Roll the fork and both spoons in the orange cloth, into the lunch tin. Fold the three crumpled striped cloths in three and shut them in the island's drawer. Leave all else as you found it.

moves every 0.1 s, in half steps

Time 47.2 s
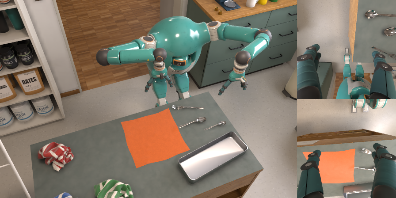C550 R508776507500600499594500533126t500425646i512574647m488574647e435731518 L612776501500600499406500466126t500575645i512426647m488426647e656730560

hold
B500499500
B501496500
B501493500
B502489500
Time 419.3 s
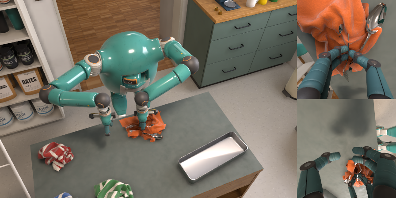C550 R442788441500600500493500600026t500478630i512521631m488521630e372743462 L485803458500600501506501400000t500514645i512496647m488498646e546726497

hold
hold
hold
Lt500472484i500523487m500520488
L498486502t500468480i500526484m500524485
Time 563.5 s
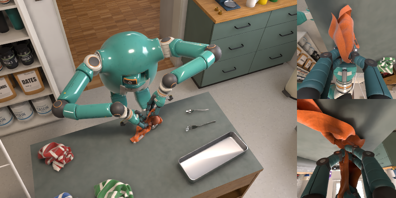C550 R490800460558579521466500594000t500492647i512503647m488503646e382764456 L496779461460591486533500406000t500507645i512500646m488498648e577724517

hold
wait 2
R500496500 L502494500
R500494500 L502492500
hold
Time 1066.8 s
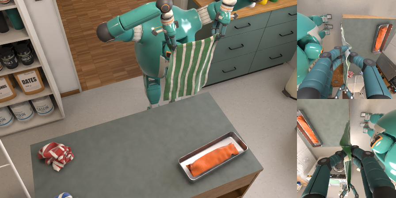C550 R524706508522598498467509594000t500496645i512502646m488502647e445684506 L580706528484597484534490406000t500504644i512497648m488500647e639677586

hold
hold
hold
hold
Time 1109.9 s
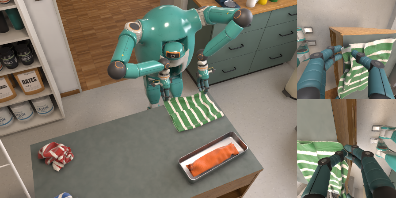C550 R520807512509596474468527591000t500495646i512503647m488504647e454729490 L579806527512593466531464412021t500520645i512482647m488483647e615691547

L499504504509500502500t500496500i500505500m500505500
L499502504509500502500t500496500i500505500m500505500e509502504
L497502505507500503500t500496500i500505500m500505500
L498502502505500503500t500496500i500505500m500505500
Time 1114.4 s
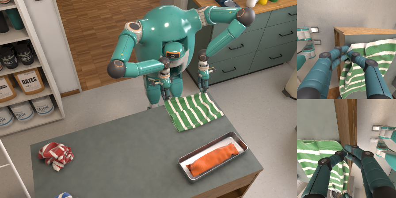C550 R521804511509596474468527591000t500495646i512503647m488504647e453726490 L578804528509596473532472410000t500509646i512498647m488497647e619690550

R505464485502500502500 L504470489
R505466483504498501500e491466506 L504472487504500501500
R506468480504498501500 L505472485504500501500
R508468478504500501500 L505472483504500501500e512486520
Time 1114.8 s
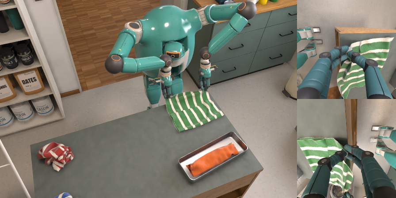C550 R522796507509597476467525591000t500495646i512503647m488504647e452719491 L579798525508597476532475409000t500509646i512498647m488497647e620684555

R508470476507500503500 L507476482507500503500e524500518
R509470472507500503500 L510478478509500502500e520498517
R511474471509500502500 L510478476509500502500
R510474469506500501500 L507478474507500503500
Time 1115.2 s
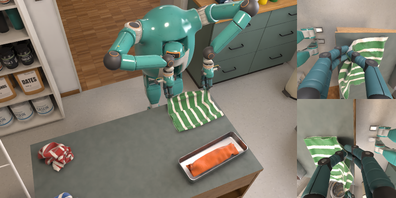C550 R524789501507598482467519592000t500495646i512502647m488504647e450714492 L581792520506598482533481407000t500509646i512498647m488497647e624683559

R508484470507500503500 L508486476507500503500
R512484467507500503500 L509488474507500503500
R514484465507500503500 L511488473507500503500
R514486465507500503500 L511490473507500503500
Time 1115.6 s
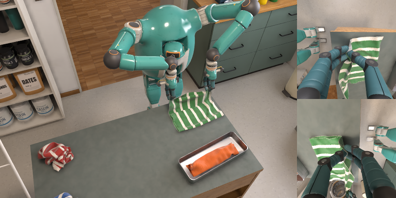C550 R526786495505599487467514593000t500495646i512502647m488504647e451713492 L583790515504599487533486407000t500509646i512498647m488497647e626684559

R513488463509500502500 L511492471506500501500
R513490463509500502500 L510494469506500501500
R513494463507500503500 L510496469509500502500
R513498463507500503500 L510498469509500504500
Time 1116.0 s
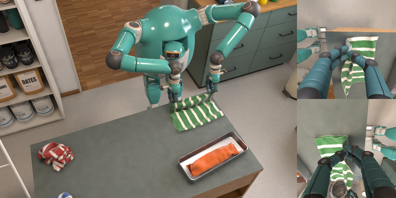C550 R529784487503600493466508594000t500495646i512502647m488504647e454714492 L586788509503600493533492406000t500509646i512498647m488497647e627687558

R513504463509500502500 L510502468509500504500
R513508463511500502500 L510506468511500502500
R511512463511500504500 L512508467511500502500
R511516463511500504500 L512510467511500504500
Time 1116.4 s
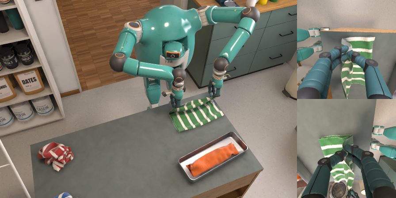C550 R532785479500600501466499594000t500495646i512502647m488504647e459717490 L588789502500600501533500406000t500509646i512498647m488497647e626693554

R512516465511500504500 L512512467511500504500
R512518467509500502500 L512514467509500504500
R512520469509500502500 L510514469509500502500
R510522469509500504500 L511518471509500502500
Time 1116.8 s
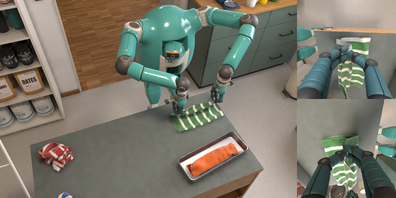C550 R535789472497600509466491594000t500495646i512502647m488504647e465721489 L591792496497600509533509406000t500509646i512498647m488497647e625700549

R510524469509500502500 L509520474509500502500
R511528471509500502500 L511522473507500503500
R509528474507500503500 L509524474507500503500
R509528474507500503500 L510524476509500502500
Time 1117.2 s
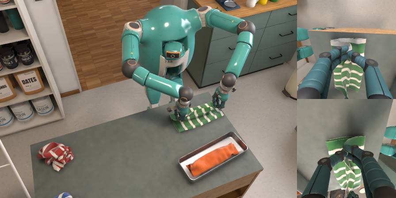C550 R537795466495599515466484593000t500495646i512502647m488504647e473726489 L593797490495599515533516407000t500509646i512498647m488497647e622708544

R509530474509500502500 L508524478509500502500
R510530476509500504500 L508524478509500502500
R508528480507500505500 L506522480509500502500
R504518487504500501500 L504514489
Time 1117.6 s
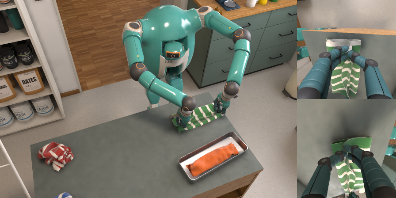C550 R539801461492597522467477592000t500495646i512502647m488504647e483732490 L594802486493597522533523408000t500509646i512498647m488497647e617716539

hold
R500500500 L500500500500500500500
hold
hold
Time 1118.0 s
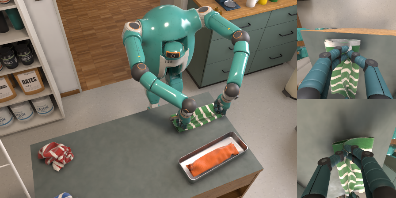C550 R539802460492597522467476591000t500495646i512502647m488504647e483733490 L594802485492597523533524409000t500509646i512498647m488497647e617718539

hold
hold
hold
hold
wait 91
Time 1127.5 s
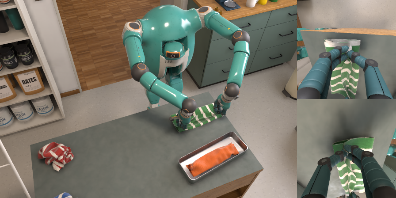C550 R539802460492597522467476591000t500495646i512502647m488504647e483733490 L594802485492597523533524409000t500509646i512498647m488497647e617717539

hold
hold
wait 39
R500498500
R498494500 L502494502
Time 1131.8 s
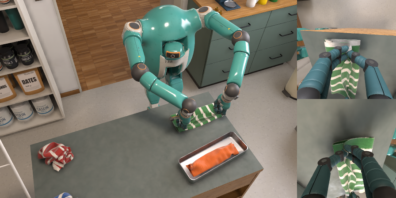C550 R539802460492597522467476591000t500495646i512502647m488504647e483733490 L594802485492597523533524409000t500509646i512498647m488497647e617717539

R498490500 L502490502
R498490502502502502500 L500488500500500502500
R500490502 L500490502
R500492500 L502490502
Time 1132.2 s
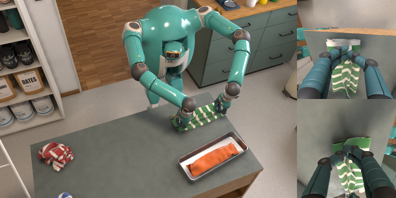C550 R538800460492597523468475591000t500495646i512502647m488504647e483732490 L595800485492597523533524409000t500509646i512498647m488497647e618716540

R498492498 L502492502
L504496501
R498498498 L504498499
R499500496 L506500499
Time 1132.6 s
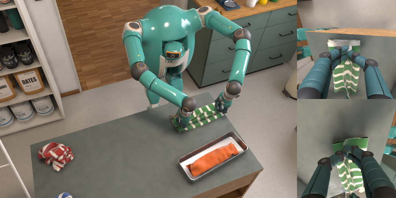C550 R538799460492597523468475591000t500495646i512502647m488504647e483731490 L596799486492597523533524409000t500509646i512498647m488497647e618716540

R499502494 L507502497
R501504494 L507502497
hold
hold
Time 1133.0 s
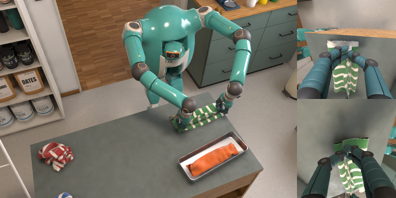C550 R538799459492597523468475591000t500495646i512502647m488504647e484731490 L597799485492597523532524409000t500509646i512498647m488497647e618716540

hold
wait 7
R500502498 L502504498
R499506496 L501508496
R501510494 L501508496
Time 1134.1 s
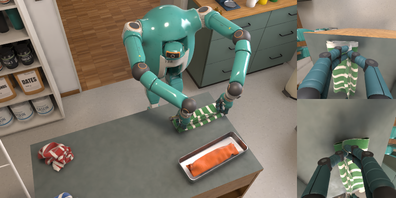C550 R538800458492597523468475591000t500495646i512502647m488504647e484732490 L597800485492597523532524409000t500509646i512498647m488497647e618717540

R501508494498500500500 L503506495
R501508496 L503506495
R501508496 L501508496
R501508496 L501508496
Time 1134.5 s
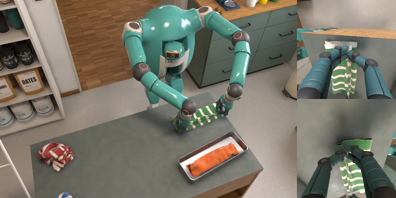C550 R538802457492597523468476592000t500495646i512502647m488504647e486733490 L597802484492597523532524409000t500509646i512498647m488497647e617719539

R501506496 L501508496
R499504496
hold
hold
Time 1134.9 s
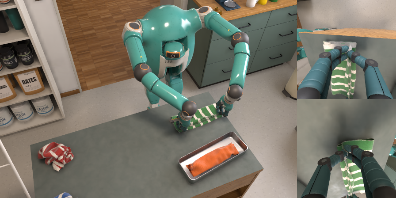C550 R538802457492597523468476592000t500495646i512502647m488504647e486734491 L597803483492597523532524409000t500509646i512498647m488497647e616720538

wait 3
Rt500527483i500479488m500480489 Lt500474485i500520489m500521489
Rt500516490i500489493m500489494 Lt500483490i500510493m500511493
Rt500498497i500505498m500505498 Lt500499497i500494498m500495498
Rt500486500i500516500m500514500 Lt500510500i500484500m500485500
Rt500483500i500518500m500516500 Lt500512500i500483500m500485500
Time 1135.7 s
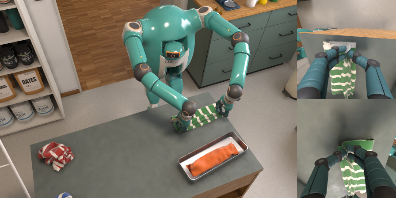C550 R538802457492597522468476592005t500489645i512510646m488511646e486734491 L597803483492597523533524409007t500513645i512489646m488489646e616720538

Rt500484501i500516501m500513501 Lt500512501i500486501m500487501
Rt500494500i500506500m500505500 Lt500505500i500494500m500494500
Lt500501500i500499500m500499500
Rt500502500m500499500 L500500498500502500500t500499500i500501500
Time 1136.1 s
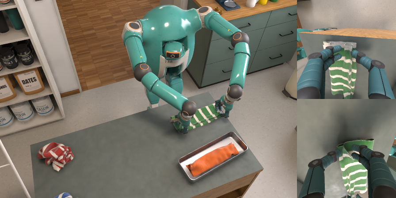C550 R538802457492597523468476592024t500479645i512520647m488520646e486733491 L597803483492597523532524409024t500521645i512480646m488480646e616720538

Ri500499500
hold
hold
R505500493493500497500 L503500493493500497500
R508502486489500496500 L506500487489498496500
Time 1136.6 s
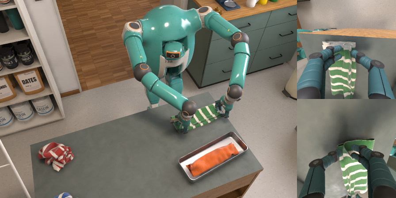C550 R539803456492598521468478592022t500480645i512519646m488519646e486733491 L597803482493597521532522408023t500520645i512481646m488481646e616719538

R507500484487500494500 L507500484487498496500
R507500484487500494500 L505500485487500494500e505482503
R505500483487500494500 L505500483485500495500e503480504
R505500483487500494500 L507500482485500495500
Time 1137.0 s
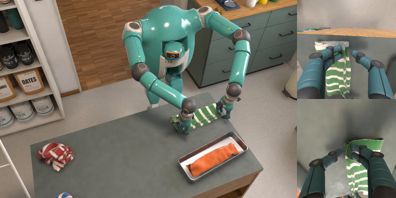C550 R540803452496599511467488594022t500480645i512519646m488519646e483732490 L599803479496599511533512406022t500520645i512481646m488481646e618716539

R505498483485500495500 L507498482487500494500
R505502483485500497500 L505502485487500494500
R505502483487500496500 L505500485487500494500
R507496484487500494500 L507496484487500496500
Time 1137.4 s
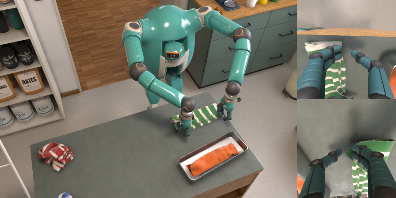C550 R542803448500600500467499594022t500480645i512519646m488519646e481731489 L600803475500600501534501406022t500520645i512481646m488481646e618714540

R506492487487500494500 L508492486487500496500
R506490489487500494500 L506490487487500496500
R502492491 L502492491491500498500
hold
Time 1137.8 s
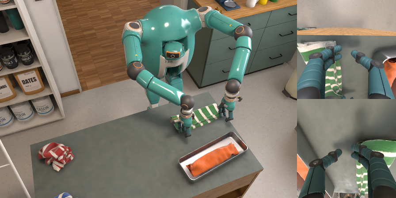C550 R543801446503600492467509594022t500480645i512519646m488519646e478729489 L601801472503600492533492406022t500520645i512481646m488481646e619711541

hold
hold
R500478510496500499500e487476498 L494478509496500499500
R498460521494500499500 L485460517493500497500
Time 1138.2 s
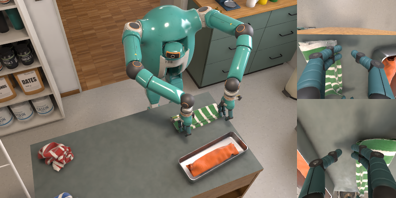C550 R543798447504599490467511594022t500480645i512519646m488519646e477727489 L601798473503599490533489406022t500520645i512481646m488481646e620709542

R497460529494500499500 L482458522493500497500
R500476533494500499500 L478476525493500497500
R505486534493500497500 L476484525493500497500
R506488540495500497500 L472488526496500499500
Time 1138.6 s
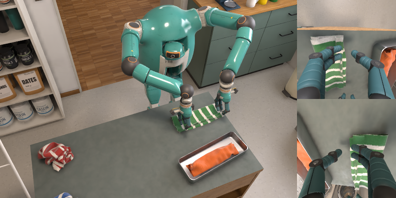C550 R543793454505599485467516593022t500480645i512519646m488519646e472721489 L595793478506599485533484407022t500520645i512481646m488481646e621700546

R507490548496500499500 L471492530496500499500
R510492549496500499500 L470494532496500499500
R512494551496500499500 L467494531496500499500
R512496551496500499500 L467496531496500499500
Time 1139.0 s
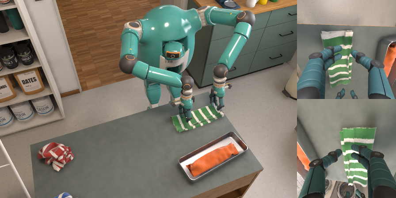C550 R545791465506598481467520592022t500480645i512519646m488519646e470718489 L589791484507598481533480408022t500520645i512481646m488481646e619694548

R510500549496500499500 L469500530495500497500
R507506548496500499500 L473504530495500497500
R507512546493500497500 L475512529493500497500
R506514542493500497500 L479514527494500499500e477480498
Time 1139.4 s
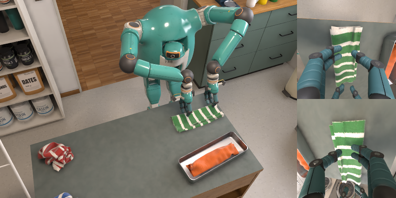C550 R547793475508597476468525591022t500480645i512519646m488519646e470717489 L583793491509597477532475409022t500520645i512481646m488481646e616689549

R503510526 L487510517e485488499
L495504507498500500500
R500500500500500500500
L500500500
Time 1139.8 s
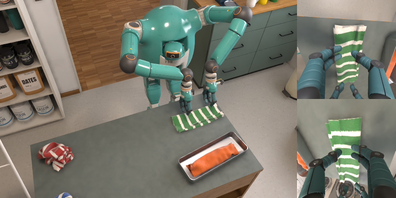C550 R547794477508597476468526591022t500480645i512519646m488519646e470718489 L582794492509596475532474409022t500520645i512481646m488481646e614687548

Rt500495500i500504500m500505500 L499500496t500505500i500495500m500495500
R502504489493500497500t500488500i500511500m500512500 L504504487495500497500t500511500i500489500m500488500
R504510481487500496500t500489500 L508510478489500494500m500489500
R504514479485500495500 L507514474487500494500e498514490
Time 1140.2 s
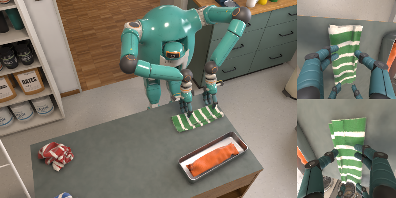C550 R548795474510595470468532589042t500470645i512528647m488529646e470718489 L583795489511595470532468411042t500530645i512472646m488471646e612688547

R504514479487500494500m500503500 L505516475487500496500e508526488
R502516479487500494500 L506520476487500494500e504524489
R502518481485500495500 L504520479485500495500
R503522485485500495500 L502522481485500495500e502524489
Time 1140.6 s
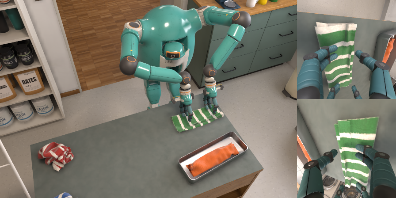C550 R549798470514590460470543585045t500468645i512530647m488530646e470720489 L584799484515591460530458415045t500531645i512470646m488470646e613693545

R502528489487500496500 L501526485487502496500e512536488
R501516494491500498500 L500516492491500498500e511526494
hold
R500498500
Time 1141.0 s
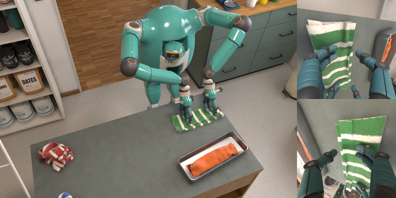C550 R549801468516588455471548583045t500468645i512530647m488530646e470723489 L584801482516588456530453417045t500531645i512470646m488469646e615697543

hold
hold
hold
R500498498
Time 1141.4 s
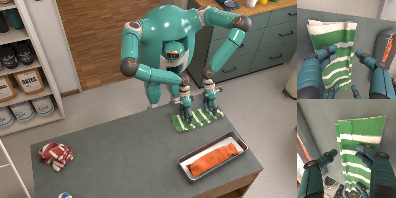C550 R549801469516588455470547583045t500468645i512530647m488530646e470723489 L584802482516588456530453417045t500531645i512470646m488469646e615698543

R500498498 L500500500
hold
R502500500
hold
hold
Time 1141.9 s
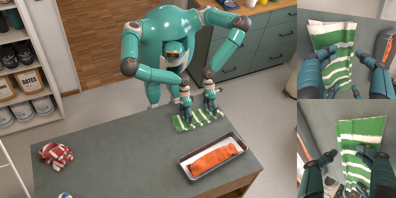C550 R549801468516588455471547583045t500468645i512530647m488530646e470723489 L584802482516588456530453417045t500531645i512470646m488469646e615698543

hold
R500502500 L500504500
R500506500 L502506500
R500508498 L502506500
R500506498 L500504498500502500500
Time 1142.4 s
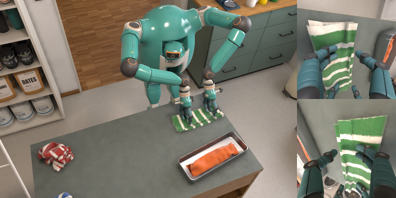C550 R549802468516588455470547583045t500468645i512530647m488530646e470724489 L584803482516588456530453417045t500531645i512470646m488469646e615699543

R500504500 L500504498
R500506500 L500506500
R500506500502500500500 L500506500
R500506500 L500506500
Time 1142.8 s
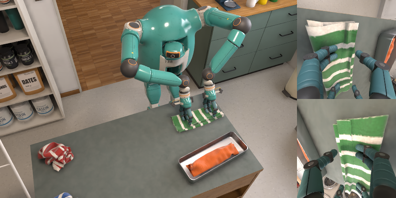C550 R549804468516588456470547583045t500468645i512530647m488530646e470725489 L584804482515588456529453416045t500531645i512470646m488469646e615700543

R500504498 L502504500
R500504500 L502504500
R500502500
R500500500 L500500500
hold
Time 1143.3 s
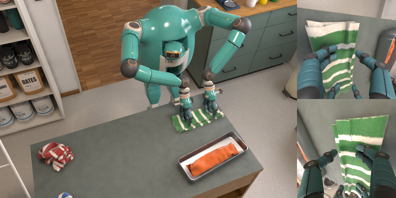C550 R549804468516588456471547583045t500468645i512530646m488530646e470725489 L584805482515588456529453416044t500531645i512470646m488470646e615700543

hold
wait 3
R501500494 L501500494
R504500489 L504500489
R506500487 L504500487
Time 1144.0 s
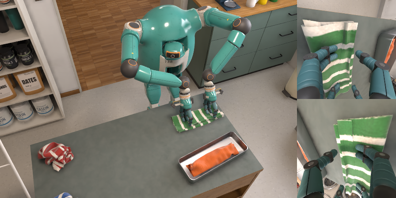C550 R550804467516588456470547583045t500468645i512530646m488530646e471725489 L585805480516588456529453416044t500531645i512470646m488470646e615700542

R506500487 L504500487
R504500487498500500500 L504500487498498500500
R504500487 L504498487
R506500487 L505498485
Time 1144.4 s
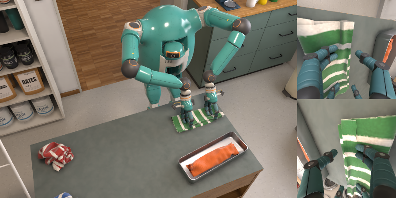C550 R550804464515588455470547583045t500468645i512530646m488530646e472725489 L586804477516588456530453417044t500531645i512470646m488470646e615701542

R506500487 L505500485
R504500487 L504500487
R504500487 L504498487
R504498489 L504498487
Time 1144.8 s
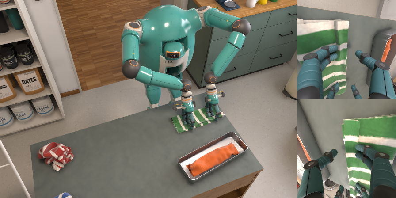C550 R552804461516588455470547583045t500468645i512530646m488530646e472726489 L586804475516588456530453417044t500531645i512470646m488470646e614702542

R504498487 L506498487
R506498487 L504498487
R504500489 L504500489
R502500491 L503500493
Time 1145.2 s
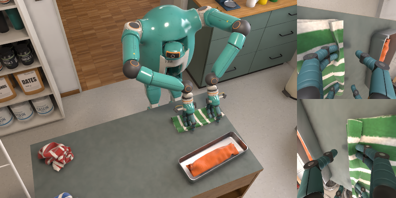C550 R552804458515588455470547583045t500468645i512530646m488530646e473726489 L588804472516588456530453417044t500531645i512470646m488470646e614703541

hold
hold
L500500500
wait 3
R498500502
hold
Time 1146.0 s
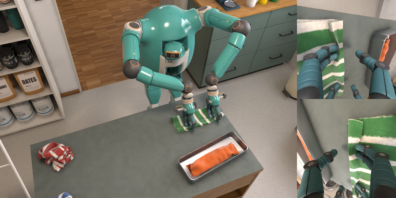C550 R552804458516588455470547583045t500468645i512530646m488530646e473726489 L588804472516588455530453417044t500531645i512470646m488470646e614703541

hold
hold
R503500493 L503500493
R504500487 L504500489
